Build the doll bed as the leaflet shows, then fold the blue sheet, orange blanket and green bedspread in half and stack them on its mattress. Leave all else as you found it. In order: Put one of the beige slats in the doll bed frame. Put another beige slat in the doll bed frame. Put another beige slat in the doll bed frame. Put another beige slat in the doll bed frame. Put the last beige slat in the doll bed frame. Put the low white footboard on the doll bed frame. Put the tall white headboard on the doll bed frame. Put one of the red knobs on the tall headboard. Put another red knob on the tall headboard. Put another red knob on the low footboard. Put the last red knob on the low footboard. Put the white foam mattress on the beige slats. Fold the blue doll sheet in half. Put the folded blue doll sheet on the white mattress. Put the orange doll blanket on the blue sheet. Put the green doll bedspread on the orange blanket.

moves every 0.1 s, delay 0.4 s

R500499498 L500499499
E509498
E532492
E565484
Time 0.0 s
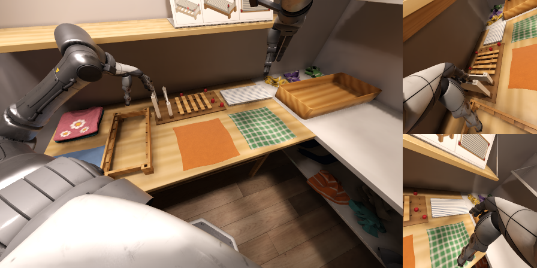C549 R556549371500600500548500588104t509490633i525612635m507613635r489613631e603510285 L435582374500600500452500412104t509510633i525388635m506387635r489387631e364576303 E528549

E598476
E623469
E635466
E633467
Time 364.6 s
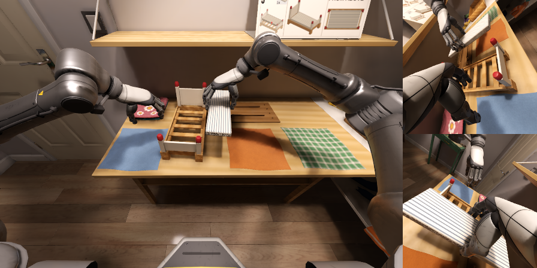C545 R519578366500600501401500516081t511505634i529602636m510603635r488618628e613553317 L448582353489597521411500454079t511497634i525401635m507402635r489401631e358560290 E500545

R477498505500499501500t488527497r500501500 L485500495497506499500
R474498505501498501500t488527497 L483499495497507499500
R474498505t488527497 L482499495497507499500
R474498505501499501500t488527497 L482499494497507499500
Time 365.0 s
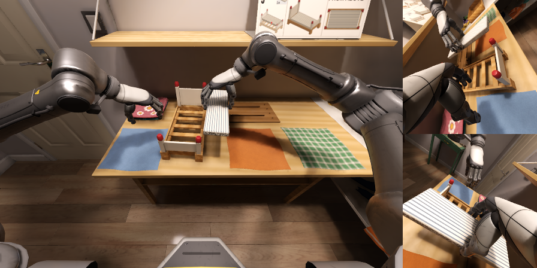C545 R515578367500600501401500515081t511505634i529602636m510603635r488617628e609552320 L445582352490597521410500457079t511496634i525401635m507402635r489401631e356559287 E500545

R475499506500499501500t488527497r500499500 L483499494497506499500
R476501506500499501500t488527497 L484499495497506499500
R477502505501499501500t488527497 L485500495497506499500t500501500i500501500r500501500
R478503505501499501500t488527497r500501500 L488501495498505500500t500496500i500504500m500502500
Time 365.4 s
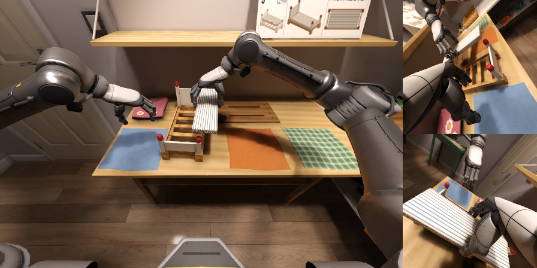C545 R504577370499600501401499513081t511505634i529602636m510603635r488618628e599553325 L438582350494598517406500467079t511497634i525401635m507402635r489401631e352556280 E500545

R480504505t488527497 L492501496498504500500t500501500i500501500m500501500
R482505505500499501500t488527497 L495501497498504500500t500500499i500501500r500501500
R484508505t488527497i498486501r500499500 L496501497499503500500t500491500i500506500m500504500r500502500
R489512504501500501500t488527497 L496502496499503500500t500501500i500501500m500501500r500501500
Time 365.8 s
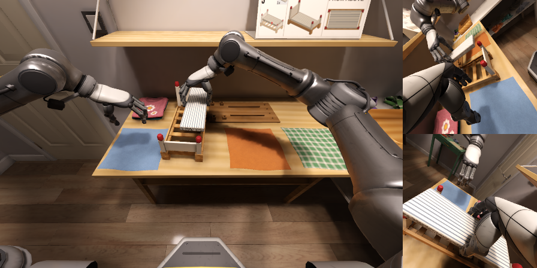C545 R493578373498600501401498511081t511505634i529602636m510603635r488617628e590553329 L431583348497599514403500476079t511497634i525402635m507402635r489401631e350554275 E500545

R494514502501500501500t488527497 L496501496498503500500t500498500i500502500m500503500r500503500
R498517501t488527497r500501500 L496501496498503500500t500501500
R500519501t488527497e498509500 L496502497499503500500t500497500i500502500m500502500
R500518500t488527497 L496502496499503500500t500494500i500505500m500502500r500502500
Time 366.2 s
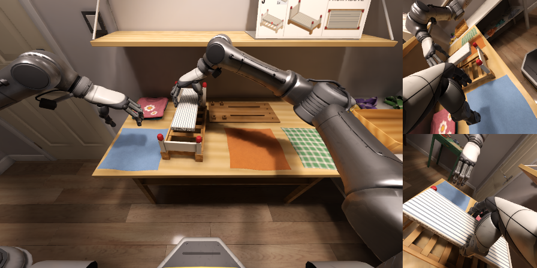C545 R484582376498600501401498510081t511505634i529602636m510603635r488617628e583555331 L428584347498599512402500481070t512492634i525406635m507404635r489403631e350554274 E500545

R500517500t488527497r500499500 L496502496499503500500t500500499i500501500m500501500r500501500
R501517499t489527497 L496502497498503500500t500499500i500501500m500502500r500502500
R501516499t489527497 L496501497498503500500t500493500i500505500m500503500r500503500
R501516499t489527497 L496501496499503500500t500499500i500501500m500501500r500501500
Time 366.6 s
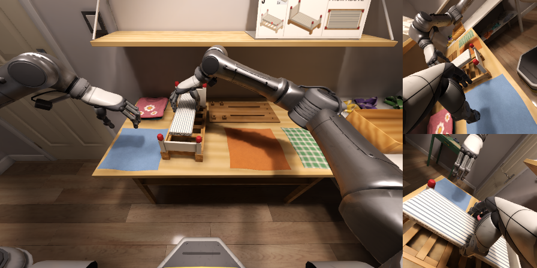C545 R483590377497600501401497510081t511505634i529602636m510603635r488618628e583560331 L426585346499600510401500486069t512492634i525407635m507406635r489405631e350554273 E500545

R501515499t489527497r500501500 L496502496499503500500t500499500i500501500r500503500
R501514499t489527497 L496502497499502500500t500501500i500499500m500502500
R501513499t489527497 L497501497499502500500m499500500
R501509499t489527497 L498500497499502500500t500495500i500503500m500501500r500501500
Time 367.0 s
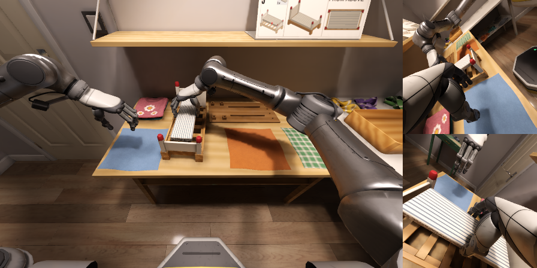C545 R483598377497600501401497510081t511505634i529602636m510603635r488617628e583565330 L424586344500600507400500491061t512487634i525411635m507409635r489408631e349555272 E500545

R501505498t489527497r500499500 L499500498t500499500i500501500m500501500
Rt489527497
Rt489527497
Rt489527497r500501500 Lm500501500
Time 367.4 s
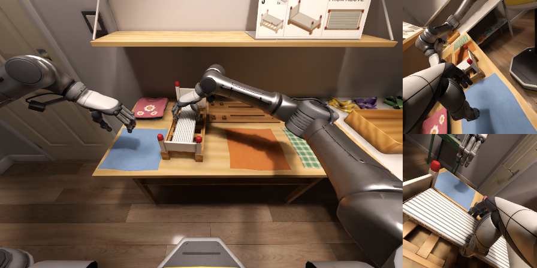C545 R483605377497600501401497510081t511505634i529602636m510603635r488618628e583568330 L422587343500600506400501494061t512488634i525411635m506410635r489410631e349555272 E500545

Rt489527497
R501499499t489527497
R500501499t489527497r500499500
R500503499t489527497
R501503499t489527497i497486500
R501503499t489527498
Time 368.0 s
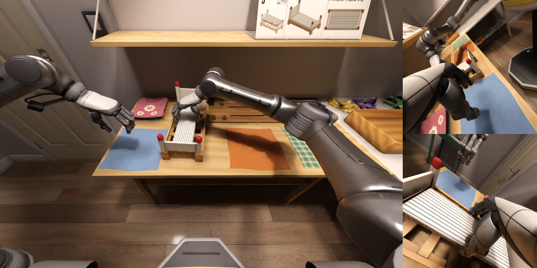C545 R483606377497600502401497510081t511505634i529602636m510603635r488618628e583569330 L421588343500600505400501495059t512487634i525412635m506411635r489410631e349555272 E500545

R501503499t489527498r500501500
R501502499t493516499i499491501m500494500
Rt499503500i500499501m500499500r500499500
Rt500500499i500501500m500501500r500500499
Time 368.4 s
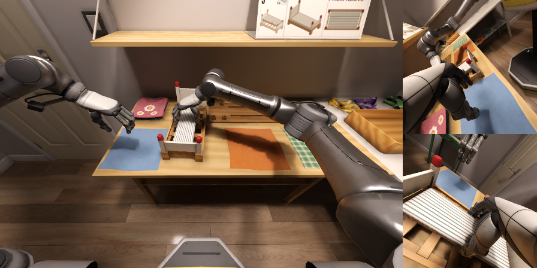C545 R483608377497600502401497510081t511505634i528602635m510603635r488617628e583570329 L421588343500600505400501495059t512487634i525412635m506411635r489410631e349555272 E500545

Rt500499500r500501499
R501500499500500500500i500500501m500501500
Rt500500501i500500501r500502499
Rt500498500i500503500m501503500r500505497
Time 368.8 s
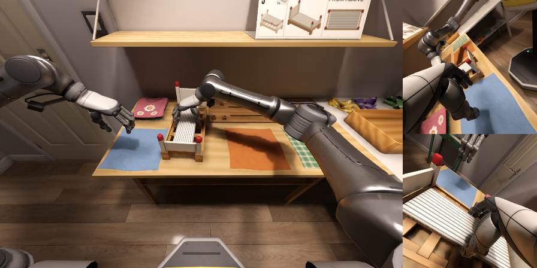C545 R483608377497600502401497510085t511504634i528604635m510605635r488617627e583570329 L421588343500600505400501495059t512487634i525412635m506411635r489410631e349555272 E500545

Rt499493499i499506499m499507500r500510494
Rt498489499i497510498m497511499r500513492
Rt498486498i496513496m497513496r500513491
Rt499492499i497508497m497507497
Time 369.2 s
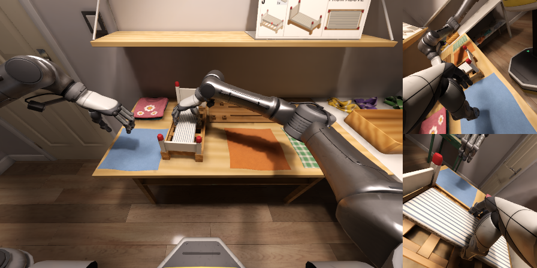C545 R483608377497600502401497510091t510500634i528607635m510608635r488620626e583570329 L421588343500600505400501495059t512487634i525412635m506411635r489410631e349555272 E500545

Rt500498500i498503498m499502498
Rt500499499i500501498m499502497r500504496
Rt500495497i500505495m500505495r500507494
Rt499490493i501512490m500509491r500507494
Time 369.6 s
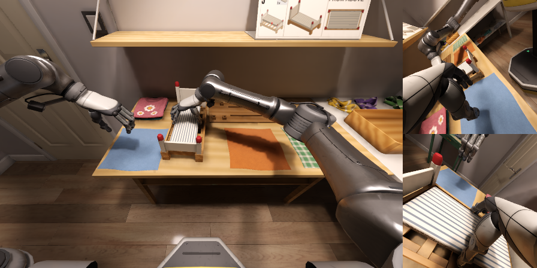C545 R483608377497600501401497510104t508486632i525621631m507622632r488635616e583570329 L421588343500600505400501495059t512487634i525412635m506411635r489410631e349555272 E500545

Rt499489494i500511490m500511490
Rt499491496i500507494m500508494
Rt499495499i500501499m500503499
Rt499493497i500502499m500502499
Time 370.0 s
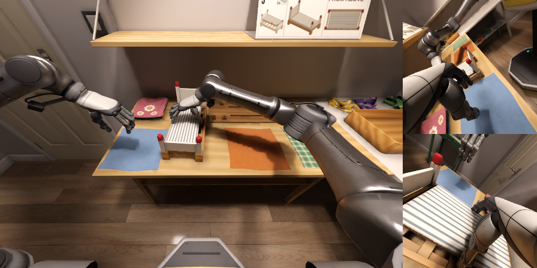C545 R483609377497600501401497510104t508481629i525626626m506626626r488641610e583570329 L421588343500600505400501495059t512487634i525412635m506411635r489410631e349555272 E500545

Rt500494495i500505496m500505496
Rt499492493i500509492m500508492
Rt499491492i500508492m500507493
hold
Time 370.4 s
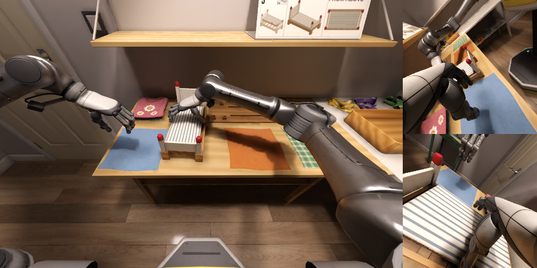C545 R483609377497600501401497510104t507472625i525633621m506634621r488643609e583570329 L421588343500600505400501495059t512487634i525412635m506411635r489410631e349555272 E500545

Rt500496496m500502498
hold
Ri500499501m500499501
Rm500499501
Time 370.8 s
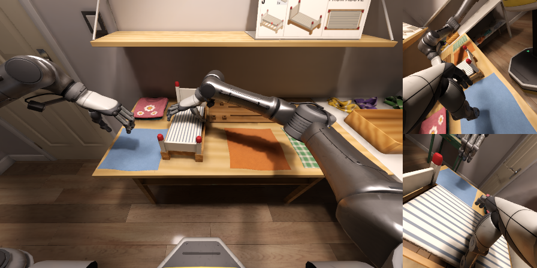C545 R483609377497600501401497510104t506462617i525642612m506642613r488643609e583570329 L421588343500600505400501495059t512487634i525412635m506411635r489410631e349555272 E500545

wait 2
R500496499r501498502 L501500498500501501500r500501500
R498492499t499504503i500498501m500499501r501496504 L501501497
R495487499501499499500t500501500i500499501r500498501 L502503497t500499500m500501500r500501500
R493484499t500503501i500496504m500495504r500496503 L502504496499500500500i500501500m500502500r500501500
R491483499501500500500t500503502m500495505r500497503 L501505495499501500500t500495500i500503500m500501500r500501500
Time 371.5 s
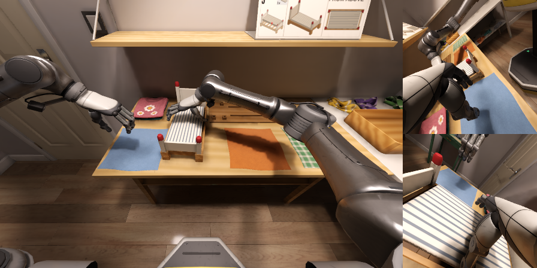C545 R483608377497600502401497510104t506461615i525641613m506642613r488643609e583570329 L421588343500600505400500495059t512487634i525412635m506411635r489410631e349555272 E500545

R488485498501500500500t500505503i500496504m500495505r500496504 L501506495t500499500i500501500m500501500r500501500
R481487498501499499500t500504504i500496504m500496504r500496504 L502506495500501500500t500495500i500503500m500502500r500502500
R474490497501499499500t500504505i500496504m500495504r500495504 L502506495499501500500t500501500i500501500
R470494497501499500500t500504505i500496504m500495504r500495504 L501506495t500501500
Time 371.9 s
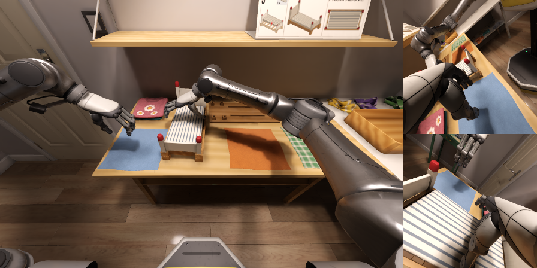C545 R480602377498600503400498509104t506464617i525638616m506638617r489638613e580566331 L422590342500600504400500496057t513485634i525413635m506412635r489412631e349556271 E500545

R468496497501499500500t500505504i500495504m500495504r500495504e471493504 L502506495499501500500t500501500m500501500r500501500
R467497497501498500500t500505503i500495504m500495504r500496504 L502506494r500501500
R466496497501498500500i500495504m500495504r500496504 L502506494t500499500i500501500m500501500r500502500
R466496496501499500500i500495504m500495504r500495504 L502505495500501500500t500495500i500503500m500501500
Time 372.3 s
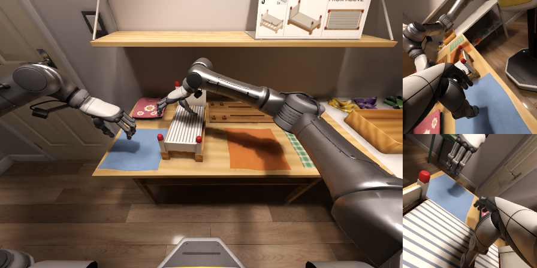C545 R468598377499600503400499508104t506470623i525633621m506632622r489633618e570563333 L422593340500600503400500497053t513484634i525415635m506414635r489413631e349557270 E500545

R467497496501499500500t500503501i500495504m500495504r500494504 L502505495t500499500i500501500m500501500
R469499497502499500500t501506502i500495504m500495504r500494504 L502506495499501500500t500496500i500502500m500502500r500501500
R471501497501499500500t501508503i500494504m500495504r500495503 L502506495t500500499r500501500
R473504496t501507503i500494504m500495503r500495503 L502506495499501500500t500499500
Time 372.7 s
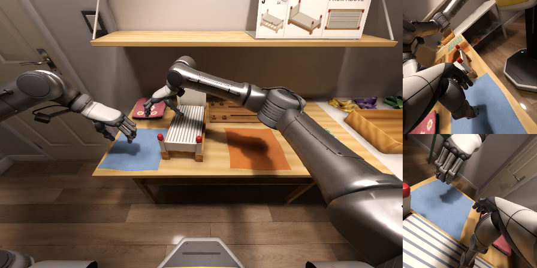C545 R453597376500600504400500505104t507474626i525627626m506626627r489627623e555560335 L423596338500600503400500499051t513483634i525416635m506415635r489415632e349558269 E500545

R476506496501499501500t499503501i500495502m500497501r500494503 L501506495i500501500m500501500r500502500
R477507496t499510502i500492502m500495500 L502506495500501500500
R478507497t500496497i500496502m500497502r500499501 L502505495500501500500t500499500i500501500m500501500
R479507497t500498499m500496503r500497502 L502505495499501500500t500496500i500502500m500501500
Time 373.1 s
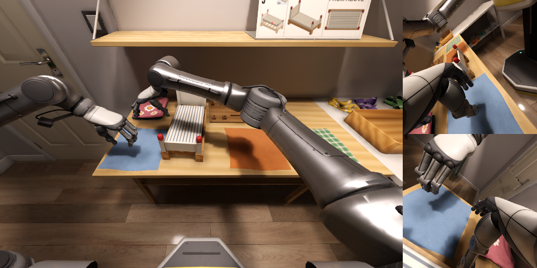C545 R440598375501600504400500504104t508482629i524621631m506620632r489621627e542559333 L423599336500600501400500500047t513481634i525417635m506417635r489416632e349559269 E500545

R481507497500499500500t500499500 L501505496t500499500i500501500r500501500
R486505497i500497502m500497502 L501504497
R491503497t500504503 L501502497
R496501498t500503502m500499500 L502500498
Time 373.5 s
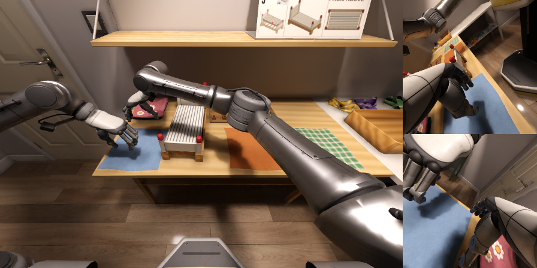C545 R429602374500600505400500503104t508483628i524615633m506616634r489617629e531560331 L424602335500600500400500502045t514480634i525418635m506418635r489417632e348560268 E500545

Rt500503503
Rt500504501i500497501m500498500
Rt500511502i500493502m500496501
Rt500502501i500501500m500501500
